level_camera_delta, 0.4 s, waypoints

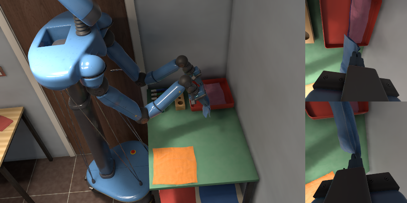R 188 1226 1216, 52 85 1, 85 -52 3, 2. L 183 1225 1405, 52 85 1, 85 -52 3, 3. Base. Camera 2217, -8 69 72, 99 11 0

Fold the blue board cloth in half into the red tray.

R527501550501500495499 L526501551500500496498 B500500500
